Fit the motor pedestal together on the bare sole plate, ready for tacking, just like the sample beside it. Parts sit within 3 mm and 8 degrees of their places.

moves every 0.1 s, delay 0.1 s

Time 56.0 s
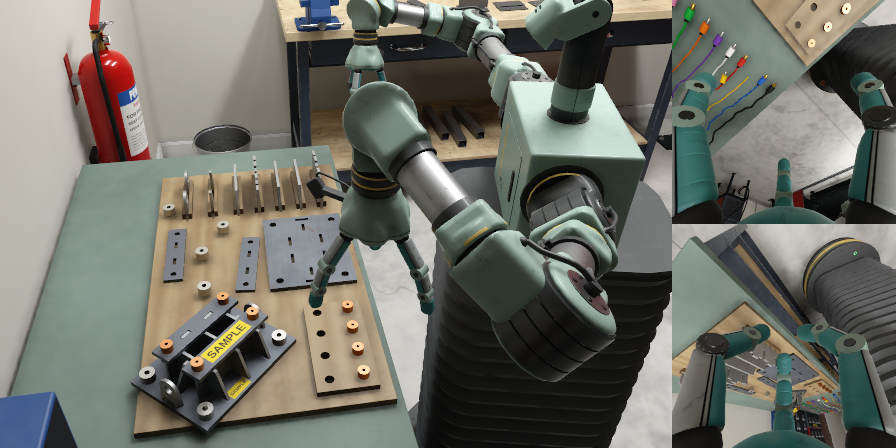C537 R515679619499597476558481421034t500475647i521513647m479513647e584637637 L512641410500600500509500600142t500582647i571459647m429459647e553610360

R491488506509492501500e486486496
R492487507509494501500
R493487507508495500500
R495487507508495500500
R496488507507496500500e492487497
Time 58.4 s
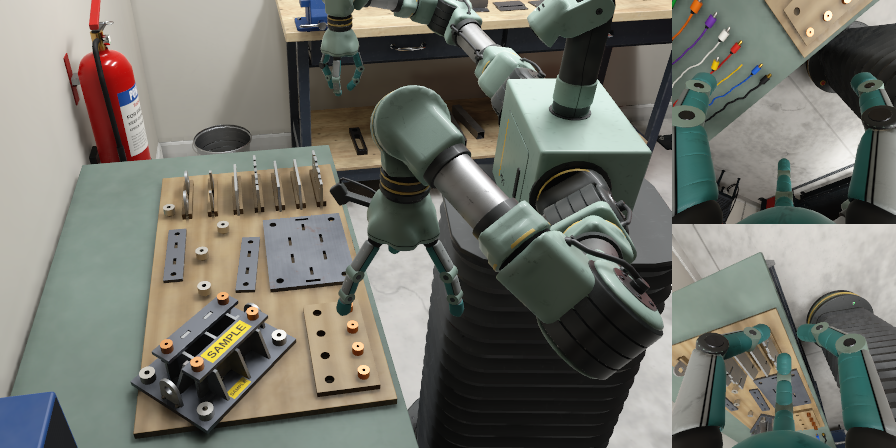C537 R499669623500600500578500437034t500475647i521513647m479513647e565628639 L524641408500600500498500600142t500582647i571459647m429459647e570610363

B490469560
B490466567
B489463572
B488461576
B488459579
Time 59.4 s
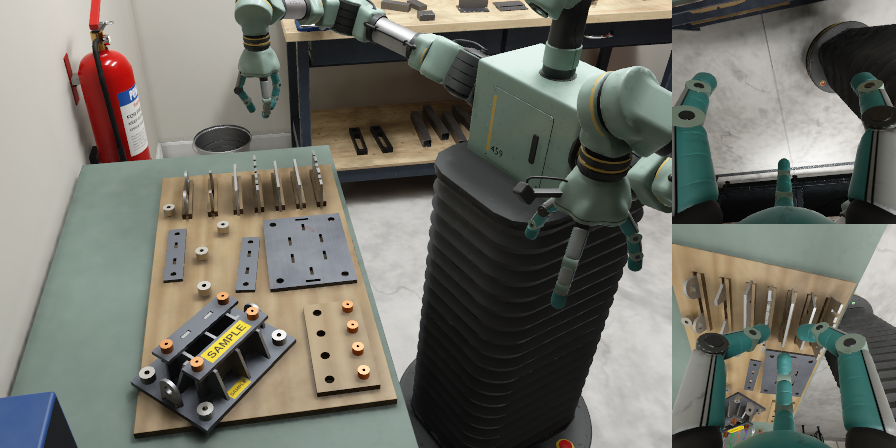C537 R452669591500600500599500487034t500475647i521513647m479513647e500628638 L587641421500600500446500584142t500582647i571459647m429459647e650610408

B490464569
B490468562
B491472555
B492476547
B494480539
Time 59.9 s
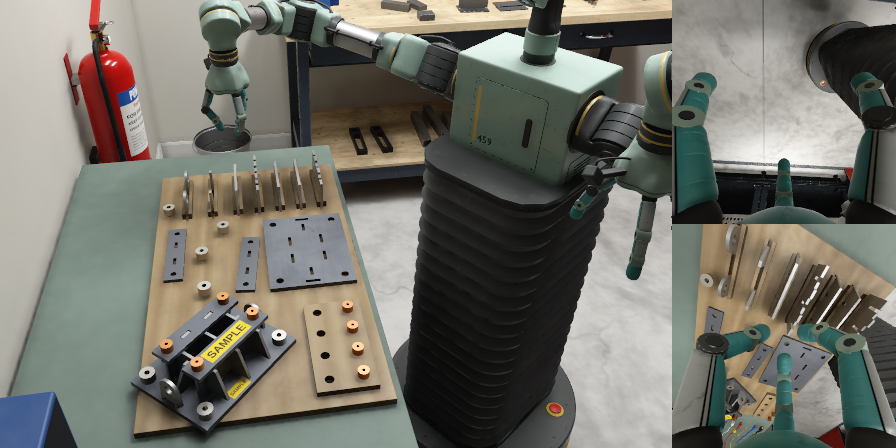C537 R439669571501600500600499510034t500475647i521513647m479513647e476628628 L609640436500600500428500570142t500582647i571459647m429459647e673610437

B495485529
B497491519
B498496508
hold
hold
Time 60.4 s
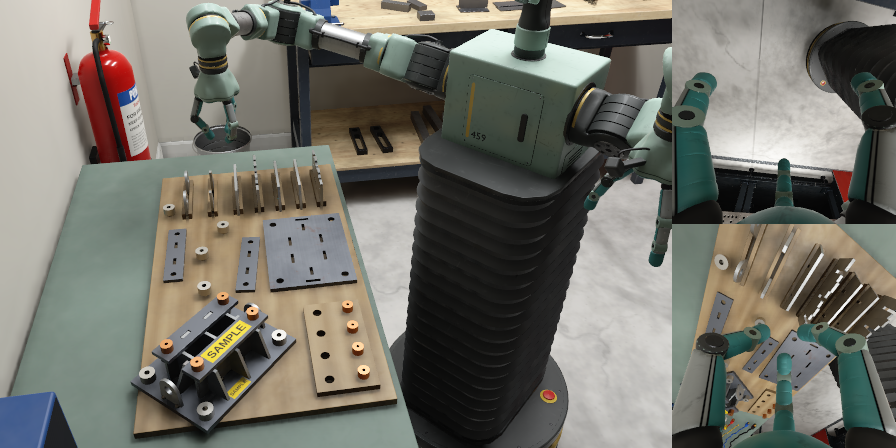C537 R436669565500600500599500516034t500475647i521513647m479513647e469628624 L614641441500600500424500565142t500582647i571459647m429459647e679610446

hold
hold
R494498500
R486498499
R474508496
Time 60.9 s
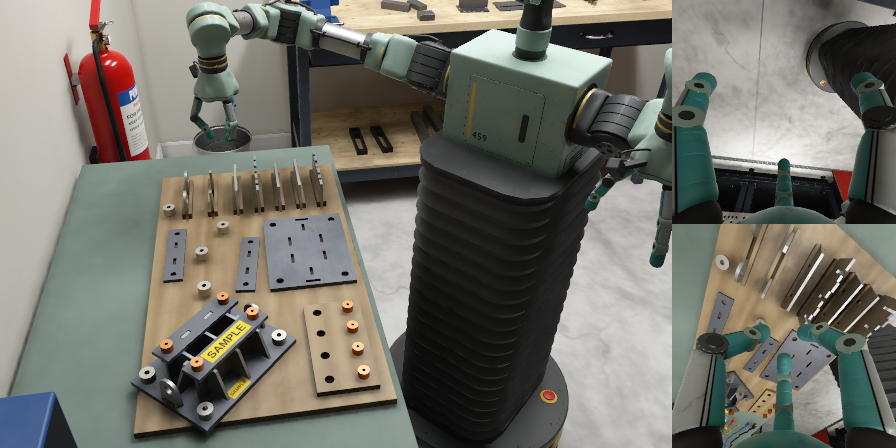C537 R434669565500600500599500516034t500475647i521513647m479513647e469627623 L614641441500600500424500565142t500582647i571459647m429459647e679610446

R464521495
R457534494
R455541494
R456545494
R458547495
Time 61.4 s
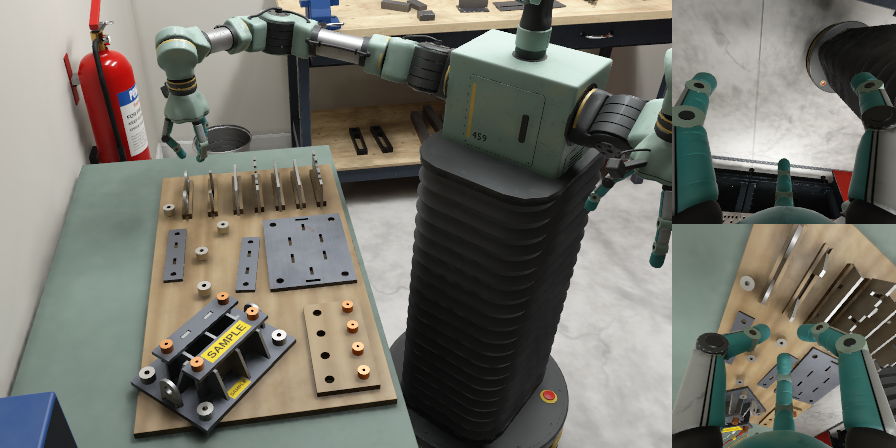C537 R415684562501600501599499516034t500475647i521513647m479513647e465631611 L614641441500600500424500565142t500582647i571459647m429459647e679610446

R461549495
R465550495
R475546496
R484538498
R493522500
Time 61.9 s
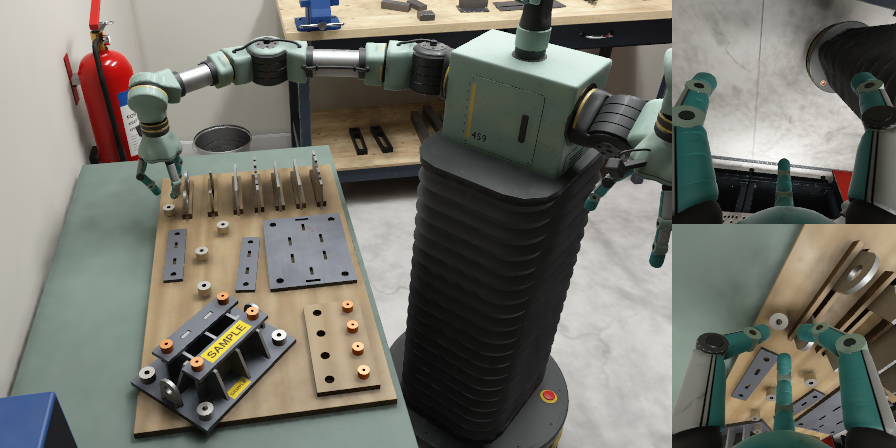C537 R401704559501600501599499516034t500475647i521513647m479513647e462639596 L614641441500600500424500565142t500582647i571459647m429459647e679610446

hold
hold
hold
hold
hold
hold
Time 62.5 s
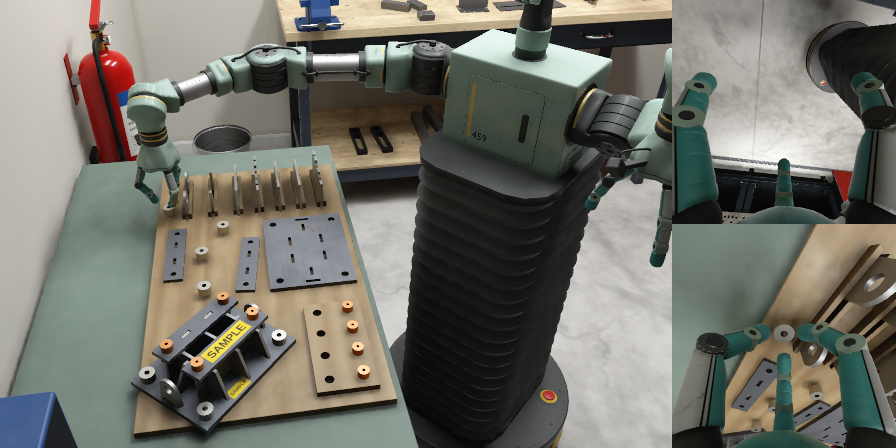C537 R400708559500600500599500516034t500475647i521513647m479513647e462643593 L614641441500600500424500565142t500582647i571459647m429459647e679610446

R502506499
R503513499499501501500
R503516499
R502513500
R502509500
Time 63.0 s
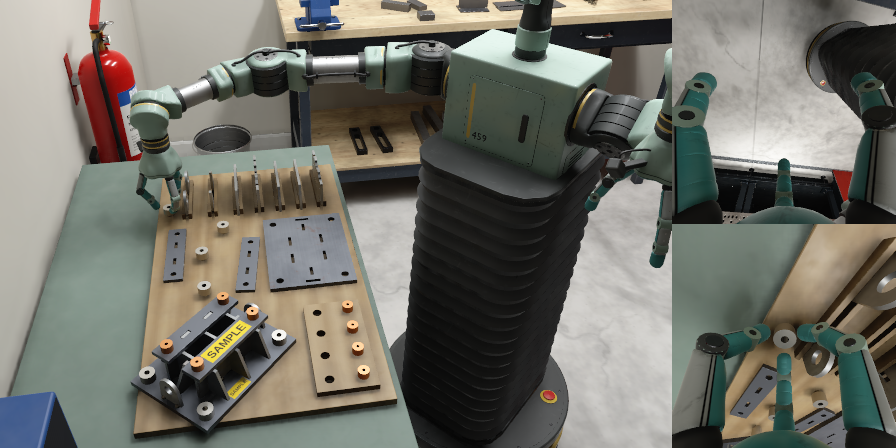C537 R400713559500600500599500515034t500475647i521513647m479513647e462645593 L614641441500600500424500565142t500582647i571459647m429459647e679610446

R502505500
hold
hold
hold
Rt500504500i496498500m504498500
Rt500505500i496497500m504497500
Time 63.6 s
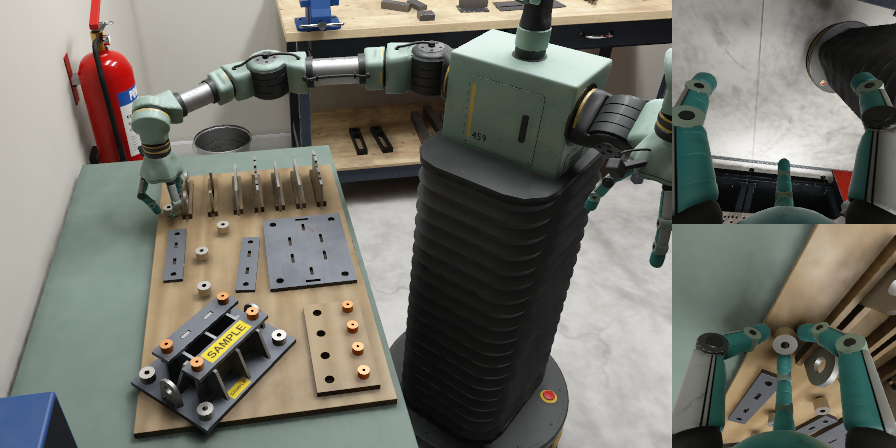C537 R400715559500600499599500515033t500475647i521512647m479512647e462647593 L614641441500600500424500565142t500582647i571459647m429459647e679610446

Rt500505500i495497500m505497500
Rt500505500i495497500m505497500
Rt500505500i495497500m505497500
Rt500504498i493496497m506496497
Rt500514493i481489489m518490489
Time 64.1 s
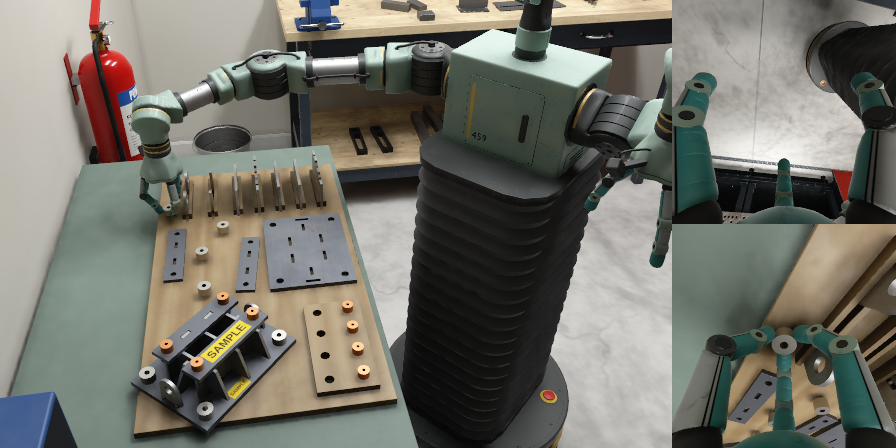C537 R400715559500600499599500515023t500481647i517510648m483509648e462647593 L614641441500600500424500565142t500582647i571459647m429459647e679610446

Rt500522487i471484479m528484479
R501497501t500524485i469483476m530483477
R502492501t500524486i470483477m529483478
R502485500t500523487
R506473500
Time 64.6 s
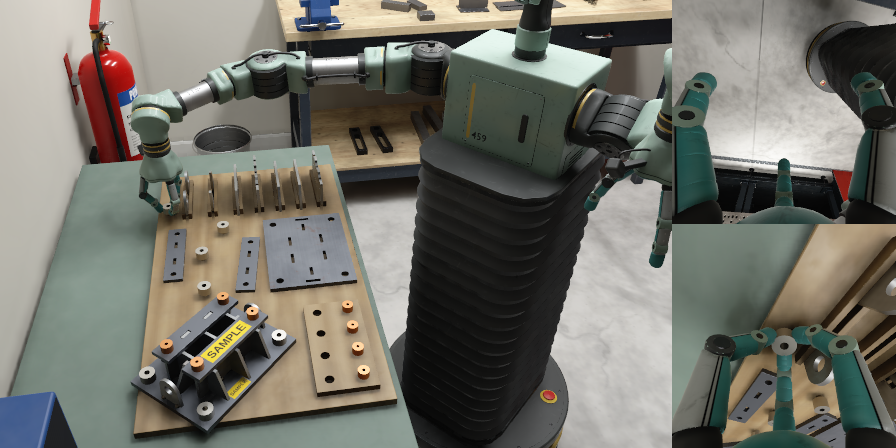C537 R400713559500600499599500515020t500482645i516509646m485509646e462646594 L614641441500600500424500565142t500582647i571459647m429459647e679610446

R511463499
R522458497
R534459494
R545466491
R553475490
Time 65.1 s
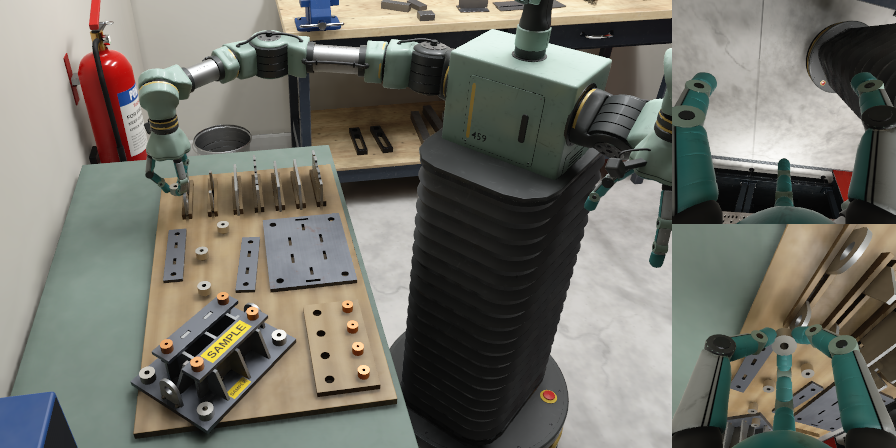C537 R409698557499600499599501515020t500482645i516509646m485509646e462638602 L614641441500600500424500565142t500582647i571459647m429459647e679610446

R557485488
R559493488
R560500487
R560506488
R558512488
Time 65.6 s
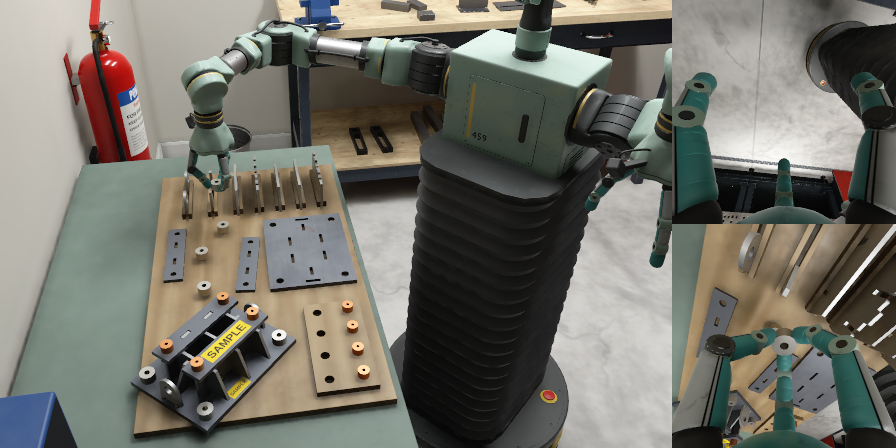C537 R438694551499600499599501515020t500482645i516509646m485509646e466637617 L614641441500600500424500565142t500582647i571459647m429459647e679610446

R557518488
R553524489
R547530491
R534531493500499499500
R522528496
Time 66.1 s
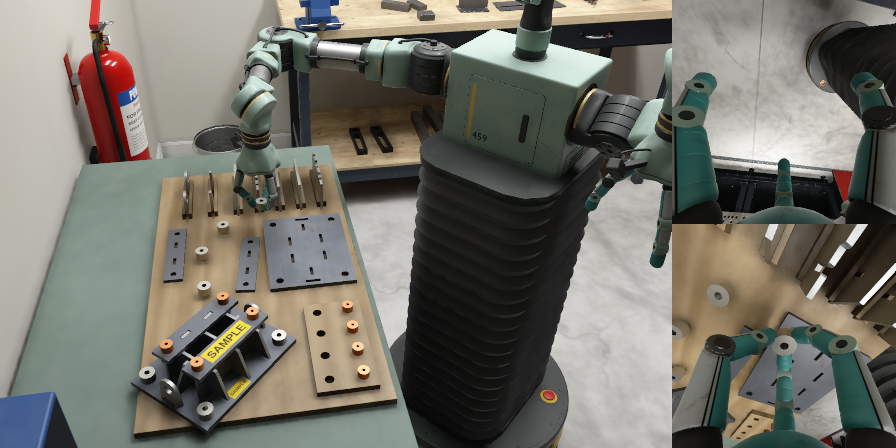C537 R460706546499600500599501515020t500482645i516509646m485509646e465642617 L615641441500600500424500565142t500582647i571459647m429459647e679610446

R511517498500500499500
R504507500
hold
Ri469484477m528482479
hold
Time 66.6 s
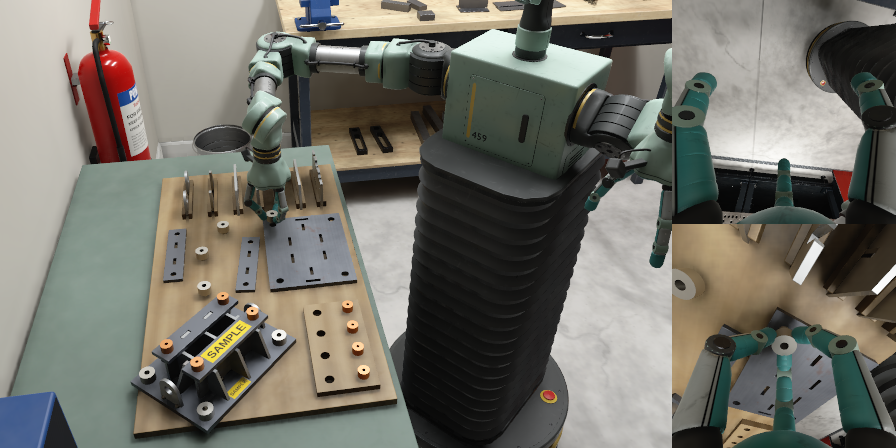C537 R463711546500600500599500515020t500482645i516509646m485509646e465644616 L614641441500600500424500565142t500582647i571459647m429459647e679610446

hold
hold
hold
R500499500
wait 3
R501501501
R501504501
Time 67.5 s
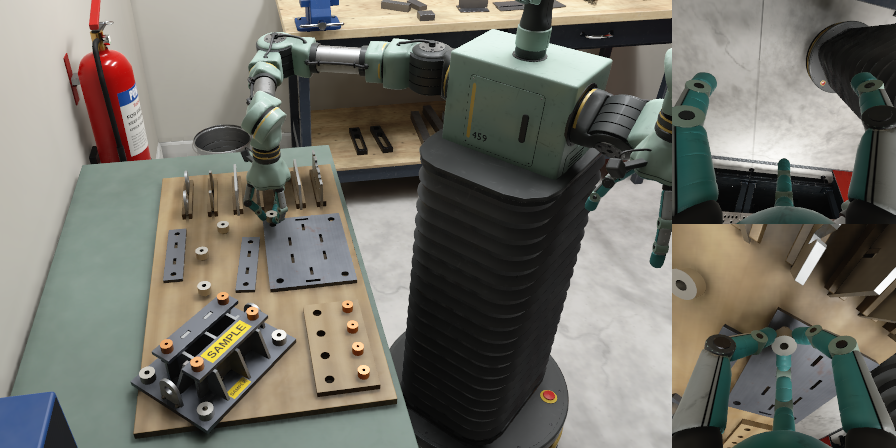C537 R462711545500600500599500515020t500482645i515509646m485509646e465644616 L614641441500600500424500565142t500582647i571459647m429459647e679610446

R501506501
R501506501e499499497
R501506501
R501505500
hold
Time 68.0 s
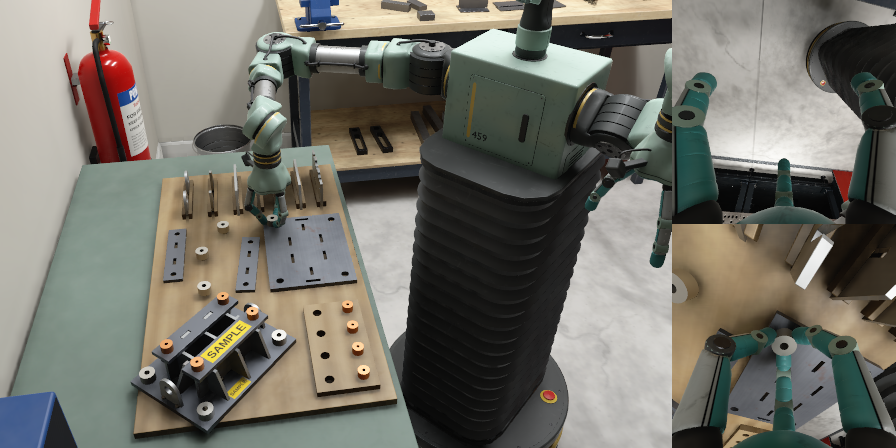C537 R463715545500600500599500515020t500482645i515509646m485508646e465645615 L614641441500600500424500565142t500582647i571459647m429459647e679610445

R500501501
hold
Rt500522488i470483477m529484479
hold
Rt500517491i477486484m523487485
R500499501t500506497i491495496m508495496
R500498501t500499500i500501500m499500500
R500497501t500498500i501501500m498501500
R500496501t500497500i502501500m498501500
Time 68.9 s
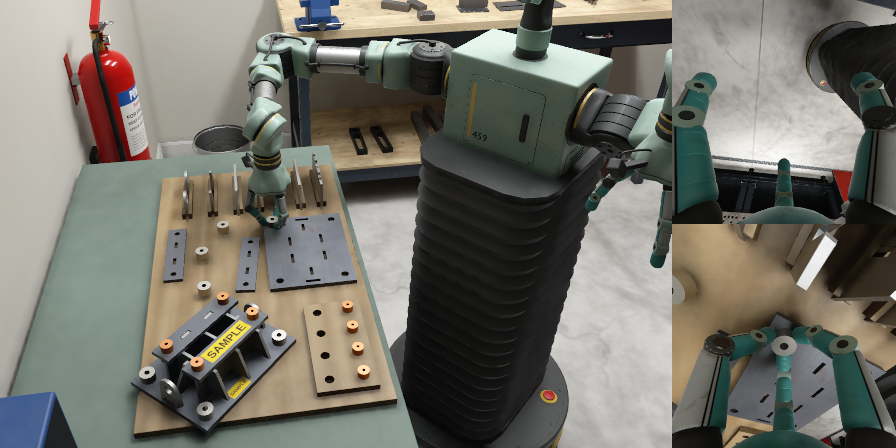C537 R462715545500600500599500515023t500481646i517510647m483510647e465645615 L615641441500600500424500565142t500582647i571459647m429459647e679610445

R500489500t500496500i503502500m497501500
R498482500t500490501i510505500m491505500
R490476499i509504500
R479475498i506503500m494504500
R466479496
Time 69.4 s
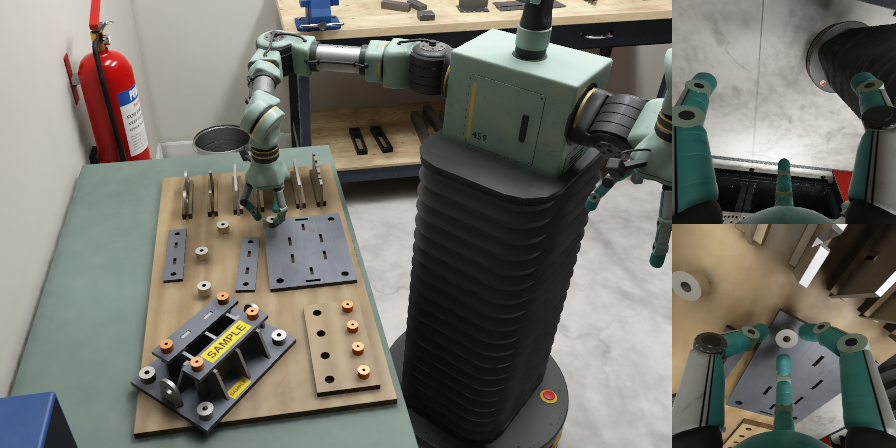C537 R460708545500600500599500515043t500470647i526515647m474514647e465642615 L615641441500600500424500565142t500582647i571459647m429459647e679610445

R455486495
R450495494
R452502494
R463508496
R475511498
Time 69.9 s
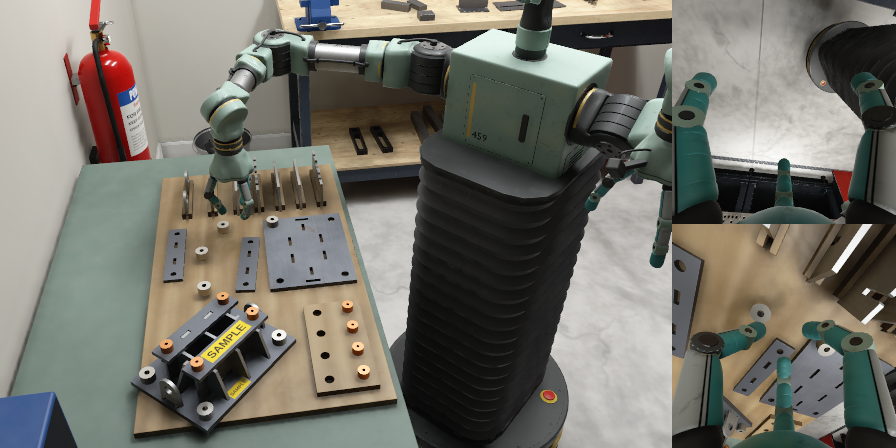C537 R439705542501600500599499515046t500470647i527515647m473515647e463641608 L614641441500600500424500565142t500582647i571459647m429459647e679610445

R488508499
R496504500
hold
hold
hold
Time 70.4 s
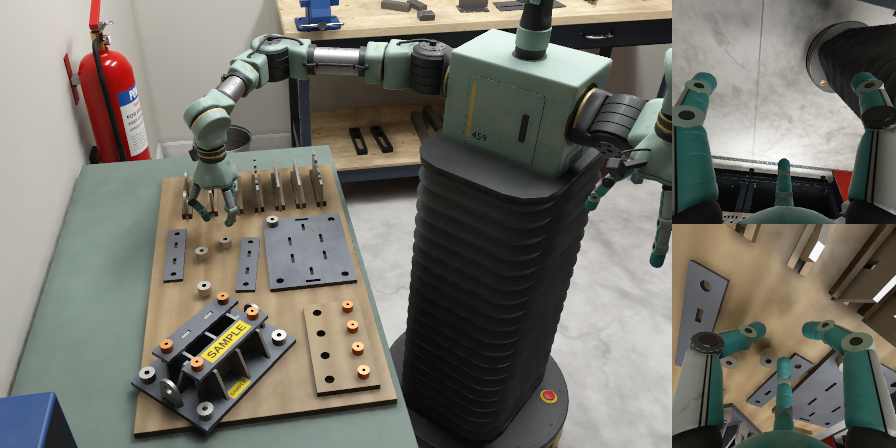C537 R434708542500600500599500515046t500470647i527515647m473515647e463642606 L614641441500600500424500565142t500582647i571459647m429459647e679610446

hold
R502490496500501500500
R504483490500503500500
R506482481500507500500
R508488473500511500500
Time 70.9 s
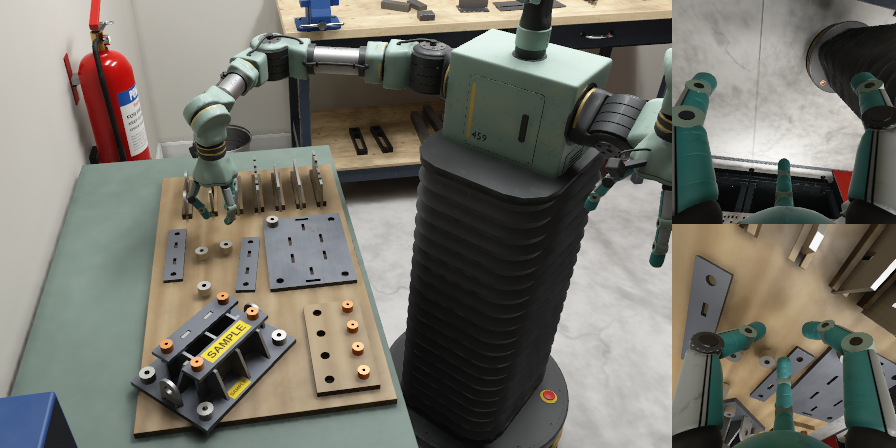C537 R435704538500600500599500511046t500470647i527515647m473515647e463640604 L614641441500600500424500565142t500582647i571459647m429459647e679610446

R509496467500514500500
R509504465500515500500
R508511471500513500500
R506514480500509500500
R504510490
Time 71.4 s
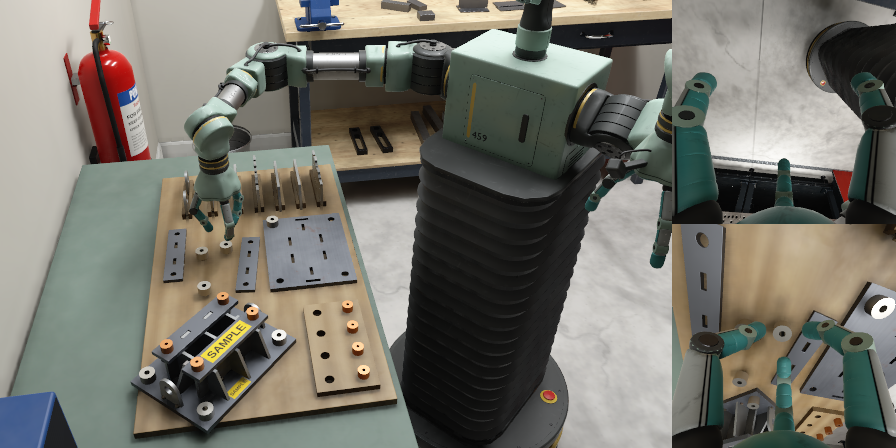C537 R439707524500600500600500491046t500470647i527515647m473515647e462642591 L614641440500600500424500565142t500582647i571459647m429459647e679610446

R502505497
hold
hold
hold
R501506501t500505500i496498500m504498500
R501513501i495497500
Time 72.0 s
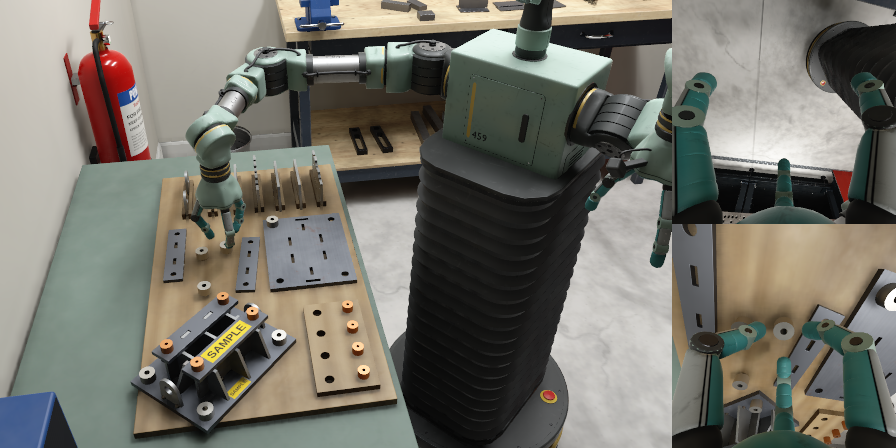C537 R439708523500600500599500490045t500470647i526515647m473515647e462644590 L615641441500600500424500565142t500582647i571459647m429459647e679610446

R500516501t500505500m504498500
R500514501t500505500i495497500m504497500
R500509501t500505500i495497500m504497500
R501505501t500505500i495497500m504497500
Rt500505500i495497500m505498500
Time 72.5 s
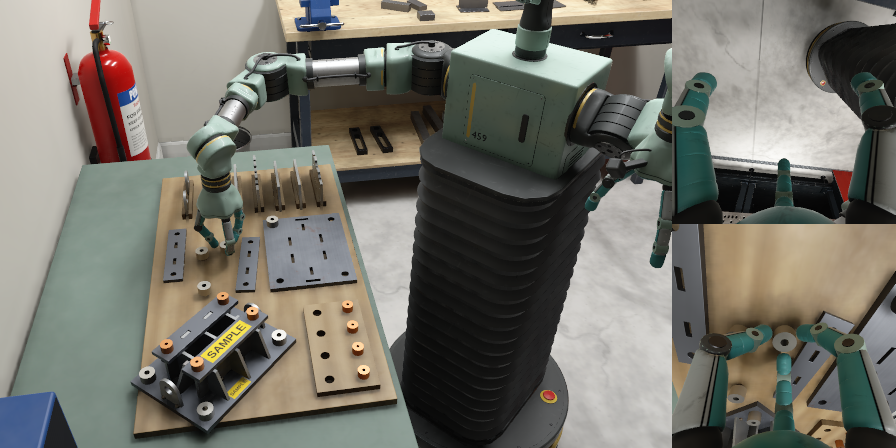C537 R439715523500600500599500490029t500478647i519511647m479511647e462647590 L614641441500600500424500565142t500582647i571459647m429459647e679610446

Rt500505500i495497500m505498500
Rt500501500i500500499m505498500
Rt500505497i493496496m506497497
Rt500515493i481489489m517490490
R501498501t500520490i475486485m522487485
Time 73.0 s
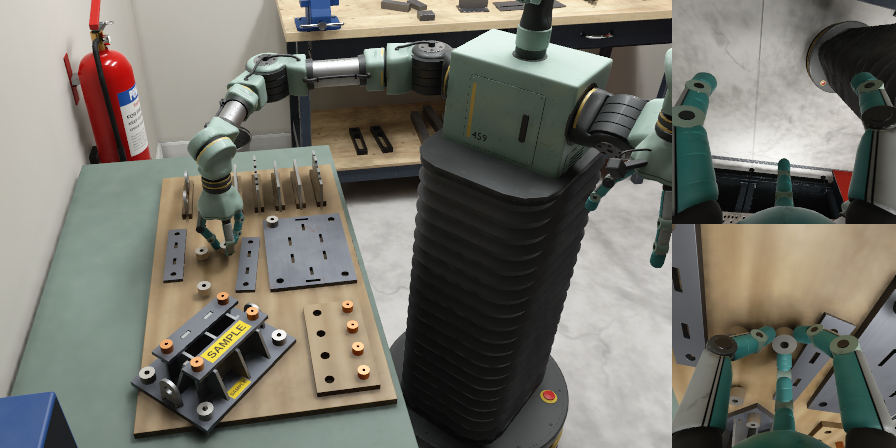C537 R439715523500600500599500490022t500482647i517510647m483510647e462647590 L615641441500600500424500565142t500582647i571459647m429459647e679610446

R501493501i477486486
R501487501t500518491
R502479501m521488487
R505474503
R515472508t500519490i476486485m522487486
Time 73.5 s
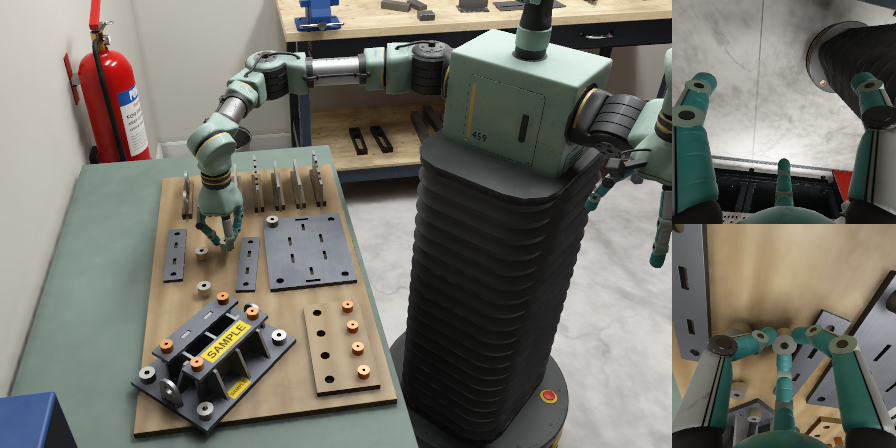C537 R439710523500600500599500490020t500483646i516509646m484509646e462644591 L614641441500600500424500565142t500582647i571459647m429459647e679610446

R528473514t500521488i473484482m525485483
R541477520t500524486i471483479m527484480
R549482524t500525486i470482478m529483479
R553487526500500500500
R554492527t500524486
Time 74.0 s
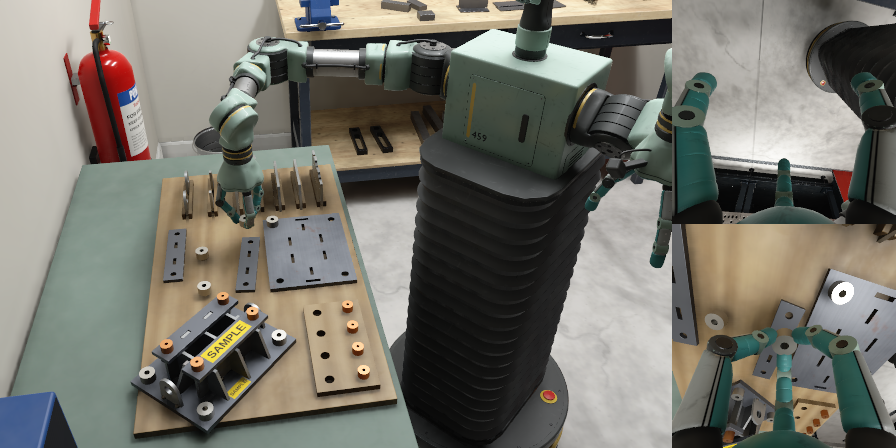C537 R455700531500600500599500490020t500483646i516509646m484509646e463640603 L615641441500600500424500565142t500582647i571459647m429459647e679610446

R555496526e504498522
R555500526
R555504526
R554508526
R551514525
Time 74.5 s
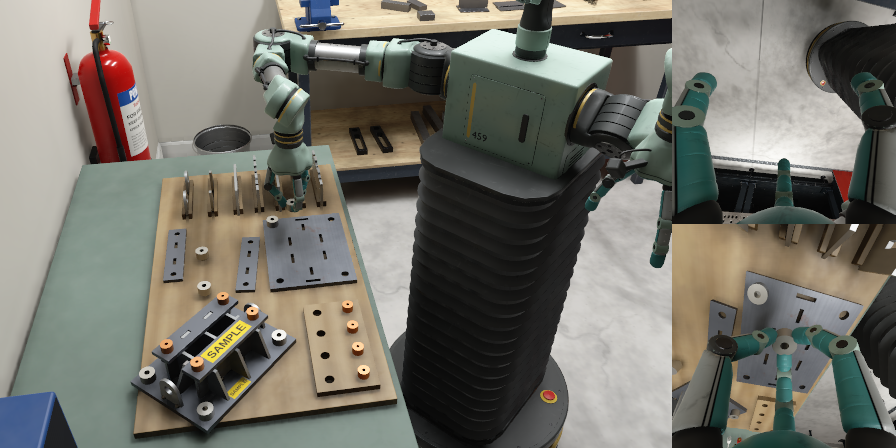C537 R477699542499600499599501490020t500483646i516509646m484509646e464640611 L615641441500600500424500565142t500582647i571459647m429459647e679610446

R545520522
R533524516
R521524510
R510516505
R504507502
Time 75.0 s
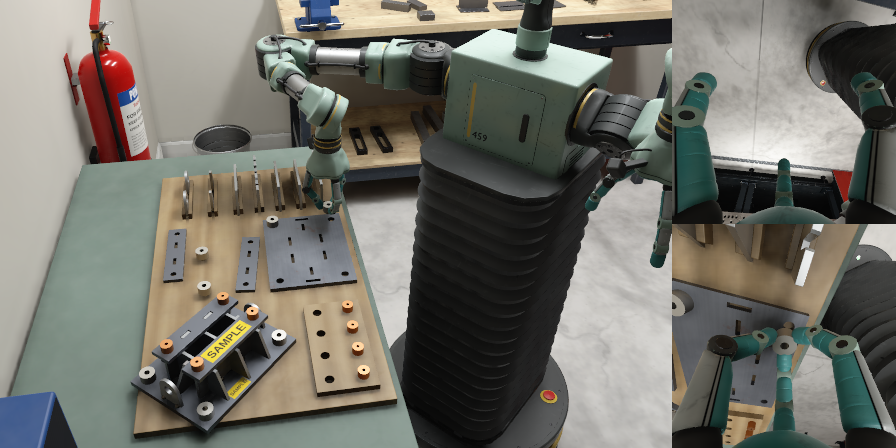C537 R496710551500600500599500490020t500483646i516509646m484509646e465647613 L615641441500600500424500565142t500582647i571459647m429459647e678610445

hold
hold
hold
R500501501
R500504501
R500506501
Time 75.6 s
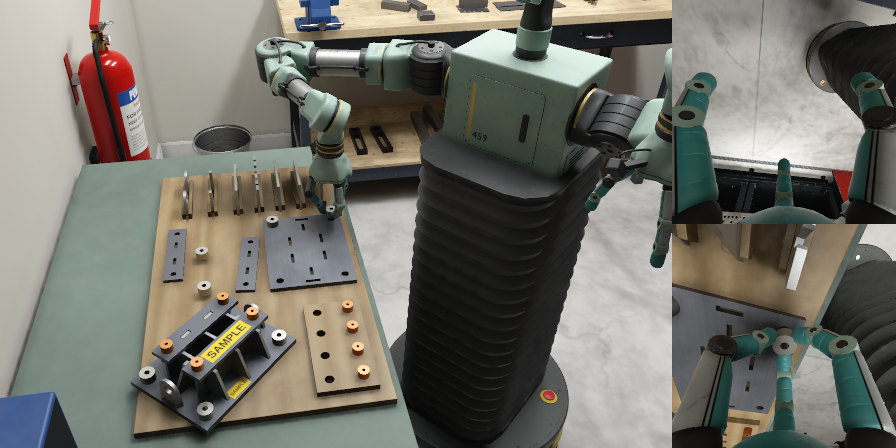C537 R496712551500600500599500490020t500483646i516509646m484509646e465647614 L615641441500600500424500565142t500582647i571459647m429459647e679610445

R500506501
R501506501
R501505501
R501503501
hold
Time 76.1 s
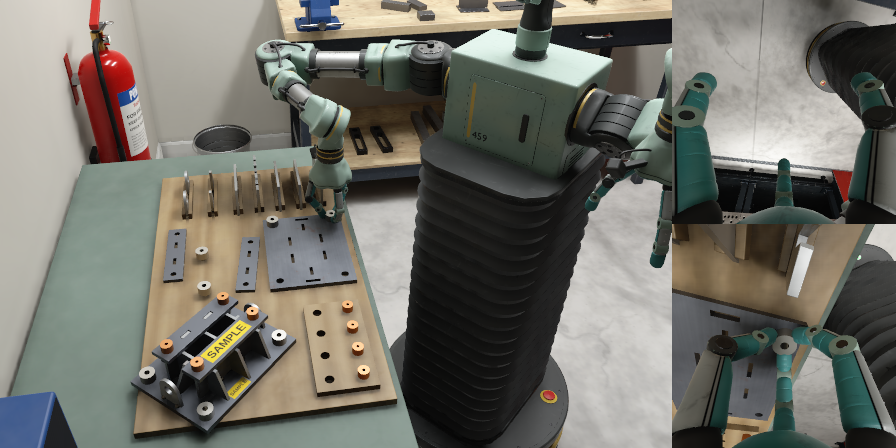C537 R496715551500600500599500490020t500483646i516509646m484509646e465649613 L615641441500600500424500565142t500582647i571459647m429459647e679610446

hold
Rt500513494i483490491m516490491
R500498501t500501500i499500500m501500500
Rt500499500i501501500m499501500
R500496501t500498500i502501500m498501500
R500488500t500497499i503501499m498501499
R497478499t500492500i507503500m494503500
